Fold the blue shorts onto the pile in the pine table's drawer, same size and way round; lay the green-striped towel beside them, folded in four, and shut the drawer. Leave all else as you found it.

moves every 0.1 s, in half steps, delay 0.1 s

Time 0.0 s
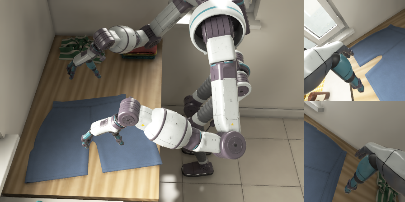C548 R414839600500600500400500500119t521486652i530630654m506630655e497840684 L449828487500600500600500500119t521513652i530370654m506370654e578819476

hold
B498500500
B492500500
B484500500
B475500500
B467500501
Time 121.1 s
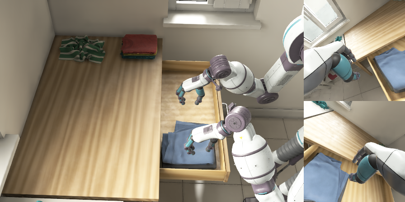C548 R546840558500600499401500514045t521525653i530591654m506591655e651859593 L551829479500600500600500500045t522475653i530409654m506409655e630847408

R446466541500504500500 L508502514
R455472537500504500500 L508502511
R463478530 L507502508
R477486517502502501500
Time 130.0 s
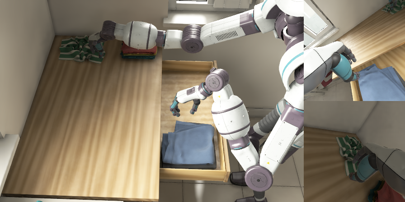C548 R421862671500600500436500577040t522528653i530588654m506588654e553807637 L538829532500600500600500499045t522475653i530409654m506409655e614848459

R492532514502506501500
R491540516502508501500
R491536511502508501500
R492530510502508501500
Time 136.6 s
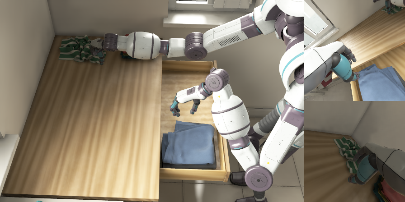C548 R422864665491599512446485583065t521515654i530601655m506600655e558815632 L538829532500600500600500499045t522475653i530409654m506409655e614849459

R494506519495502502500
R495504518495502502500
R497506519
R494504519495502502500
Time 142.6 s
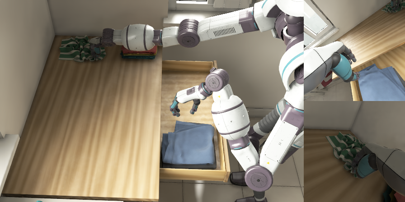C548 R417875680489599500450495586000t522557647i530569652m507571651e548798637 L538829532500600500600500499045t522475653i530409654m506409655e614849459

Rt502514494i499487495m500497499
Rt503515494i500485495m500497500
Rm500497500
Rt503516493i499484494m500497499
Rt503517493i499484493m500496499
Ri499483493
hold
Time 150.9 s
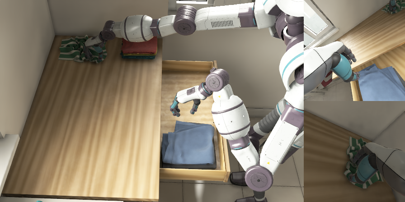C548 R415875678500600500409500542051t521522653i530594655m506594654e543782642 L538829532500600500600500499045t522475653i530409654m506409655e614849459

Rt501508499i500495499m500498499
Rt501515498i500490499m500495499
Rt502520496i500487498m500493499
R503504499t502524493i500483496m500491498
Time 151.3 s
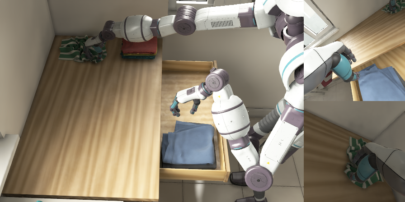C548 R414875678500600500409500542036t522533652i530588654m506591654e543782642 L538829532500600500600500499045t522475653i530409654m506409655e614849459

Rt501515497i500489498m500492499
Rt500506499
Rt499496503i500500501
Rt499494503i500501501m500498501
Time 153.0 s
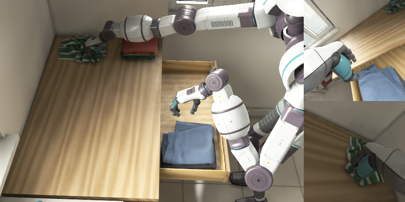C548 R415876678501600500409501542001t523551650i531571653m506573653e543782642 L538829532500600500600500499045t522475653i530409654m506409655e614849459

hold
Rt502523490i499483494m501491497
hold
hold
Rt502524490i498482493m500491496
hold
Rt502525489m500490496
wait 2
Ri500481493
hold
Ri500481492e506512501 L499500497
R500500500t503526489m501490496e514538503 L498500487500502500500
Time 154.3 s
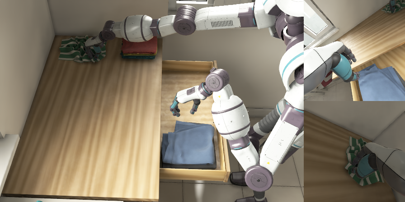C548 R415875678501600500409501542000t523551651i529571654m505572654e543782642 L538829532500600500600500499045t522475653i530409654m506409655e614849459

R502498496e525558505 L497500476
R504494493i500481492 L498500467500502500500
R505488491t503527488 L497496464500502500500
R506484489i500480492 L497498460500504500500
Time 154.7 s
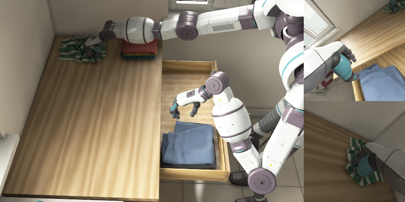C548 R415874677501600500409501542000t523551651i529571654m505571654e547791643 L538829527500600500600500498045t522475653i530409654m506409655e616848456

R506482489m501491496 L496498457500504500500
R507480488 L498500453500504500500
R507480483 L498498451500504500500
R508486473 L497498448500506500500
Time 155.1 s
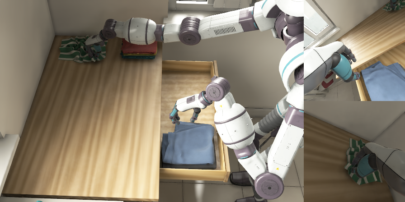C548 R416870675501600500409501542000t523551652i530571654m506570654e551800643 L537829518500600500600500495045t522475653i530409654m506409655e621845448

R509492464 L496498445500506500500
R508496456500498500500 L495500443
R510494453 L496498441500504500500
R512494449500498500500 L497498439500506500500
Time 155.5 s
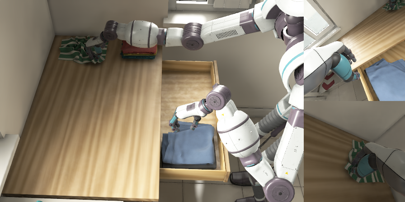C548 R418868667500600500409500542000t523551652i530571654m506570654e555807642 L536828507500600500600500491045t522475653i530409654m506409655e627842440

R515494444 L495498438500506500500
R515494440 L495500438500506500500
R515494435500498500500 L496500436
R518494434e519530486 L496498436499506502500
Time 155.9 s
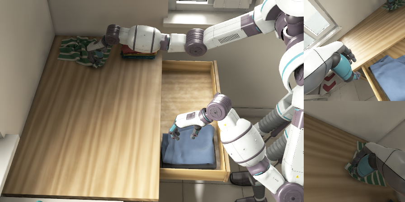C548 R421867656500600500409500541000t523551652i530571654m506570654e559815638 L536828495500600500599500487045t522475653i530409654m506409655e634837431

R520494431498496499500e519530486 L495498438499506502500
R522494427e519528483 L495498438500506500500
R524496424e519528486 L496498441500504500500
R522496423501498498500e519522499 L496498441500504500500
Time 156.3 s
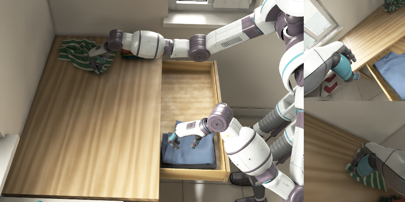C548 R425866642500600499408500539000t523551652i530571654m506570654e563821635 L535827482500600500599500483045t522475653i530409654m506409655e642832424

R525496422e518518505 L496498441500506500500
R527498419e517518498 L497500443500506500500
R527494414498496499500e514514499 L496498445
R528498413e514514496 L497500448500504500500
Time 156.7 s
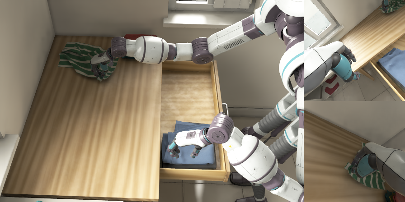C548 R430865626500600500408500539000t523551652i530571654m506570654e567826634 L534827470500600501598500479045t522475653i530409654m506409655e648828419

R528498415e513516489 L496498450498504499500
R529498411498498499500e508508493 L496498454498504499500
R530500409500496500500e507506495 L496498457500504500500
R530498412e503504495 L497498460500504500500
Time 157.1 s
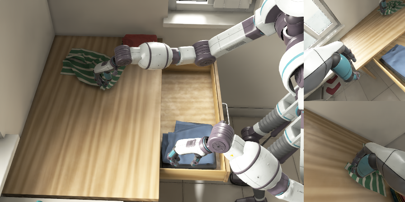C548 R436864608500600500407500537000t523551652i530571654m506570654e570829633 L533827461500600500597500477045t522475653i530409654m506409655e651825416

R531502410498496499500e500502496 L499500465
R530500409e499504486 L498500467499502502500
R530500409e500508470 L497500476
R532502405499498497500 L501502487500502500500
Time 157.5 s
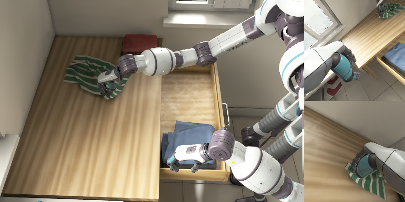C548 R443864590500600500406500535000t523551652i530571654m506570654e570829632 L533827454500600500597500475045t522475653i530409654m506409655e654823415

R530500409500496500500 L500500496
R528498408500496500500
R528504408
R528502408499498497500
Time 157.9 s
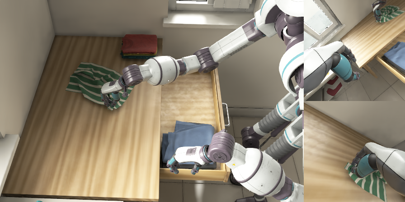C548 R449864571500600500406500533000t523551652i530571654m506570654e571832623 L533827452500600500597500474045t522475653i530409654m506409655e654823415

R528504408500496500500e500504454
R526502412500496500500e501502457
R525504413e500502454
R525502413498498499500e500500450
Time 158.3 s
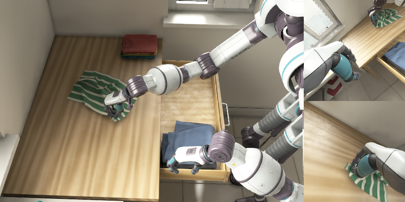C548 R454865553500600500405500531000t523551652i530571654m506570654e572833613 L533827452500600500597500474045t522475653i530409654m506409655e654823414

R524504415500498500500
R522502414500496500500e493490462
R522504419e484482475
R520502422500498500500e476476482
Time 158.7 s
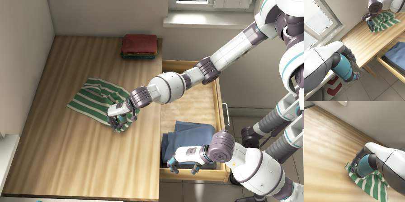C548 R459866536500600500404500529000t523551652i530571654m506570654e571833604 L533827452500600500597500474045t522475653i530409654m506409655e654823414

R518502426500498500500e470470488
R517502427e466464491
R516500429e462458490
R514500433498498499500e463456489
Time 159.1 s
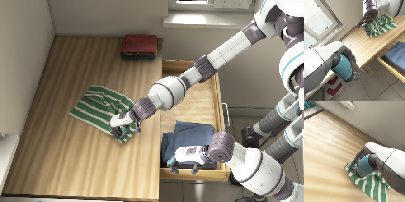C548 R463866521500600501404499528000t523551652i530571654m506570654e566827601 L533827453500600500597500474045t522475653i530409654m506409655e654823414

R515502435e466458488
R512500441498498499500e471460482
R513502443498498499500e476464478
R510502448e479464477
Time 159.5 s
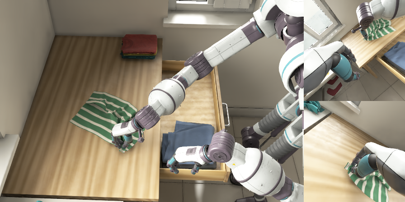C548 R466866508500600501404500527000t523551652i530571654m506570654e559818597 L533827452500600500597500474045t522475653i530409654m506409655e654823414

R510500453498498499500e479464477
R510500457e479466479
R507500467500498500500e482470483
R503502481e490484490
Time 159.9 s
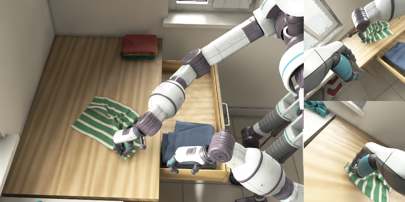C548 R468867499500600500404500527000t523551652i530571654m506570654e555811592 L533827452500600500597500474045t522475653i530409654m506409655e654823415

L500498500
hold
hold
R506510494500510500500e498492487
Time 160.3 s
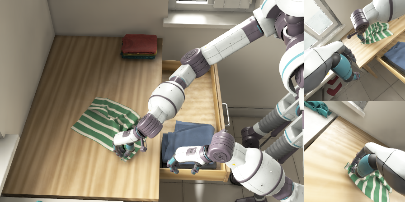C548 R468867498500600500403500526000t523551652i530571654m506570654e553809591 L533827452500600500597500474045t522475653i530409654m506409655e654823415

R511524488500520500500e496484475
R513528484500524500500e493478467
R510526490500524500500e494478469
R509520491500520500500e496482470
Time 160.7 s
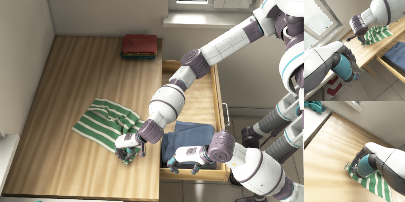C548 R470871496500600500408500538000t523551652i530571654m506570654e552807587 L533827452500600500597500474045t522475653i530409654m506409655e654823415

R508518493500516500500e499486472
R507514492500514500500e499490477
R507512492500512500500t502526488e499490481
R505508496t500512495i499492496m500501499e497490489
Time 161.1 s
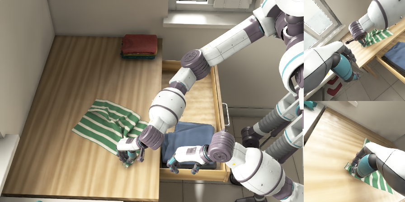C548 R472874494500600500413500548000t523550652i530571654m506570654e552803582 L533827453500600500597500474045t522475653i530409654m506409655e654823415

R504500497t498484501i499515500m500520501e495486497
R504502497t498464502i500530501m500526501e493486501
R505502498t499461502i500530501m500522501e493488501
R506500497t500476500i500519500m500517500e495492502
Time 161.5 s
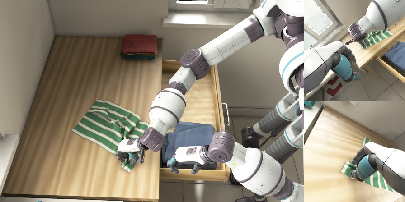C548 R473875493499600500413499550043t521528653i530592655m506591654e551801580 L533827452500600500597500474045t522475653i530409654m506409655e654823415

R506500497t500488499i500507500
R505500496t500497500i500502500
R504498497t500500501
R504500497t500502500
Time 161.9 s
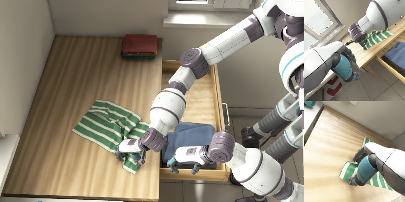C548 R474875493500600500413499550072t521511653i530603655m506603654e551800581 L533827452500600500597500474045t522475653i530409654m506409655e654823415

R505500498
R505500496
R505500496
R505502496
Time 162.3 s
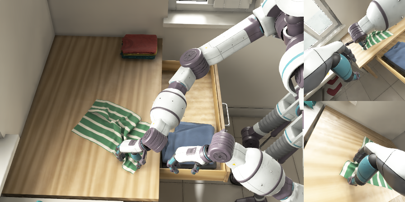C548 R475875492500600500413500550070t521513653i530603655m506604654e551800581 L533827452500600500597500474045t522475653i530409654m506409655e654823415

R506500497
hold
R505500498
R505502498
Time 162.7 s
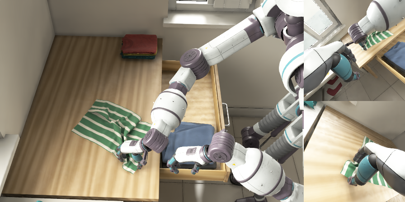C548 R476875492500600500413500550070t521513653i530603655m506604654e551801580 L533827452500600500597500474045t522475653i530409654m506409655e654823415

R506500497
R505500496
R505500496
R504500497
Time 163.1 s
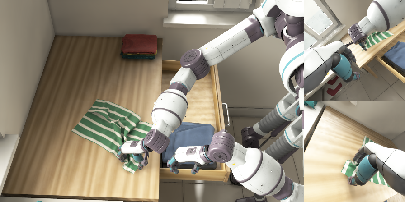C548 R477875491500600500413500550070t521513653i530603655m506604654e551801580 L533827452500600500597500474045t522475653i530409654m506409655e654823415

R505500498
R505500498
R506500497
R505500496
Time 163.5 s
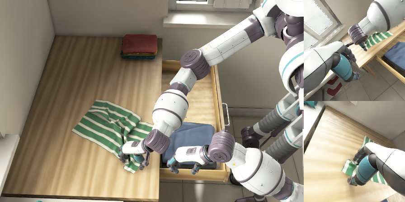C548 R478875491500600500413500550070t521513653i530603655m506604654e551801580 L533827452500600500597500474045t522475653i530409654m506409655e654823415

R505498496t500502500i500498500m500498500
R503486499500496500500t500506500i500495500m500495500
R503468504500492500500i500495500m500492500
R502454513500490500500t500505500i500495500m500495500
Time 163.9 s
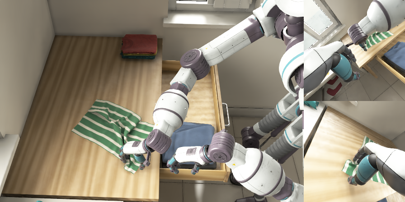C548 R479873490499600500413499549064t522516653i530600655m506600654e551801580 L533827452500600500597500474045t522475653i530409654m506409655e654823415

R506450522500488500500t500504500i500495500m500495500e479482550
R510450531501486498500i500495500m500496500e477482563
R514450542501484498500t500499500i500499500m500500501e477484574
R518456554499482497500t500507499i500495499m500498499e482490586
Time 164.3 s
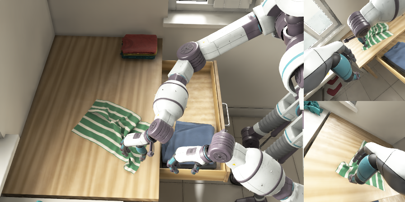C548 R480863495499600500409499541053t522521653i530594655m506594654e547798590 L533827452500600500597500474045t522475653i530409654m506409655e654823415

R520458563498482499500t499500500i500499500m500499500e485488597
R522466572501482498500t500502500i500498500m500498500
R526474576501480498500t500499501i500501501m500500501
R527480579501480498500i500501500
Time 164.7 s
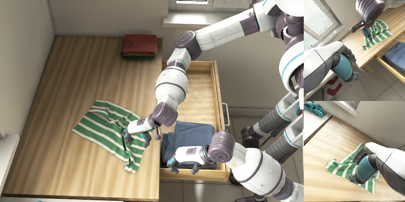C548 R485855508499600500404499529050t521523653i530592654m506593655e544796608 L533827453500600500597500474045t522475653i530409654m506409655e654823415

R527486583499480497500e506490609
R527492583499480497500e510488606
R527494583501480498500e515488604
R529502580501482498500e519494597
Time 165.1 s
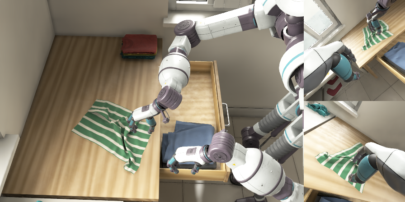C548 R490852524499600500401499515050t521523653i530593654m506593655e545795630 L533827452500600500597500474045t522475653i530409654m506409655e654823415

R526504576501482498500e523492595
R525508571499482497500e527492588
R522508567500484500500e528490582
R521512562500486500500
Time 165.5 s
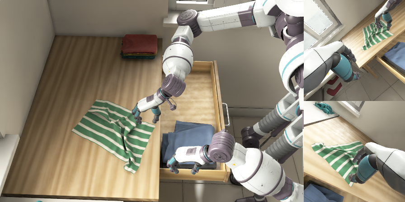C548 R495853539500600500400500502050t521523653i530593654m506593655e550793649 L533827452500600500597500474045t522475653i530409654m506409655e654823415

R520514555501486498500
R516514545499488497500
R514512537498490499500
R508510523
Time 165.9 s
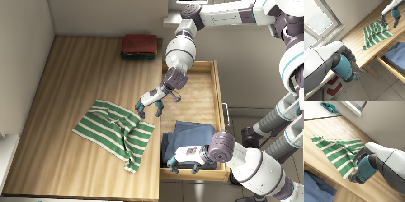C548 R499856549500600500400500493050t521523653i530593654m506593655e555792663 L533827452500600500597500474045t522475653i530409654m506409655e654823415

R504502509500498500500
R500500500
hold
hold
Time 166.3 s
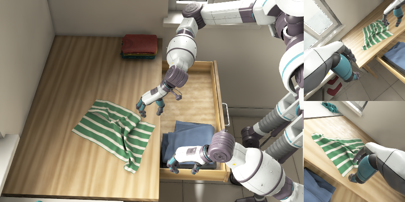C548 R500857551500600500400500491050t521523653i530593654m506593655e557792666 L533827452500600500597500474045t522475653i530409654m506409655e654823415

L499500502
R500500504 L500500504 B500501500
R499500506 L501500507 B500503500
R500500509 L501500507 B500505500
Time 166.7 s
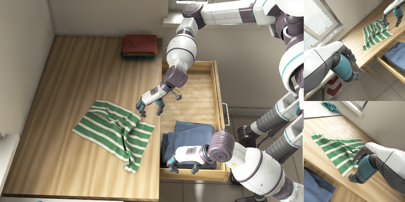C548 R500857552500600500400500491050t521523653i530593654m506593655e557792666 L533827453500600500597500474045t522475653i530409654m506409655e654823414

R501500510e500492509 L500500509 B500506500
R502500513e502490513 L499500513 B500507500
R499500518 L499500518 B500509500
R498498520 L500500521 B500510500
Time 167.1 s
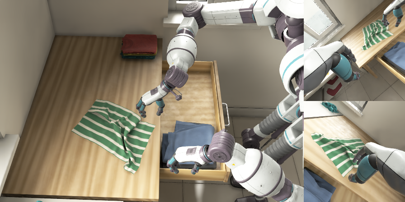C548 R500857551500600500400500491050t521523653i530593654m506593655e558791666 L533827453500600500597500474045t522475653i530409654m506409655e653824412

R501502523 L502502522 B500511500
R501500523 L501500523 B500512500
R501500528 L501498528 B500514500
R500500530 L500500530 B500515500
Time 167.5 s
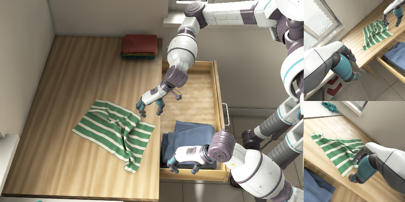C548 R500857551500600500400500491050t521523653i530593654m506593655e560791665 L533827453500600500597500474045t522475653i530409654m506409655e652824409

R500500532 L500502530 B500516500
R500500532 L499500531 B500516500
R500500534e513486526 L501500535 B500517500
R500500534 L500500537 B500517500
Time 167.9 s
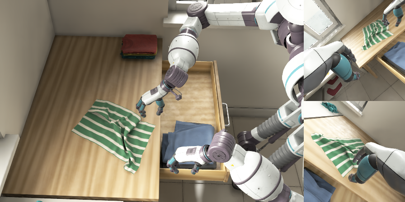C548 R500857552500600500400500491050t521523653i530593654m506593655e563790664 L533827453500600500597500474045t522475653i530409654m506409655e649825403

R500500534 L500502537 B500518500
R501500535 L500502534 B500518500
R500500537 L501500535 B500518500
R500500537 L500500537 B500518500
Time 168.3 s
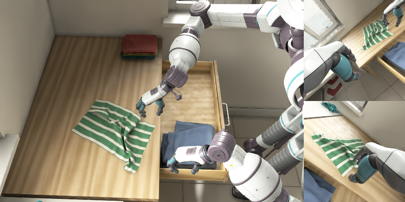C548 R500857551500600500400500491050t521523653i530593654m506593655e566788663 L533827453500600500597500474045t522475653i530409654m506409655e646826398

R500502537 L500498537 B500518500
R500500537e516486525 L500500534 B500518500
R500500534 L500500534 B500518500
R500500532 L500500534 B500517500
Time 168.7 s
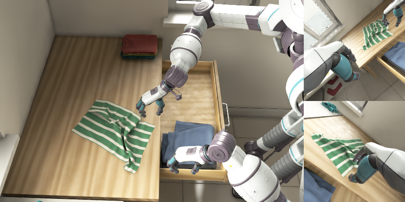C548 R500857551500600500400500491050t521523653i530593654m506593655e570786661 L533827453500600500597500474045t522475653i530409654m506409655e642828392

R501500530 L500500532 B500516500
R500498532 L501500530 B500515501
R499500531 L500500530 B500514500
R499500527 L499500527 B500513500
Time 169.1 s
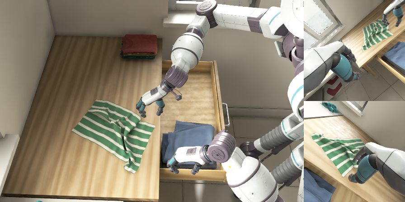C548 R500857551500600500400500491050t521523653i530593654m506593655e574784659 L533827452500600500597500474045t522475653i530409654m506409655e639830388

R501502523 L500500525 B500512500
R502500522 L502500522 B500511500
R501500519 L501500519e490512515 B500510500
R499500518 L500500516 B500509500
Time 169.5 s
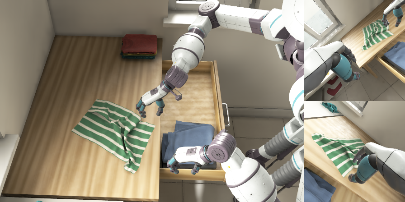C548 R500857551500600500400500491050t521523653i530593654m506593655e577783657 L533827452500600500597500474045t522475653i530409654m506409655e636831385

R499500513e504488509 L498500515 B500507500
R500500512 L499500511 B500506500
R500500509 L500500509 B500504500
hold
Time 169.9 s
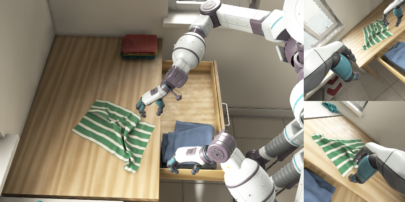C548 R500857551500600500400500491050t521523653i530593654m506593655e578781656 L533827452500600500597500474045t522475653i530409654m506409655e634833384

L501500503
hold
hold
hold
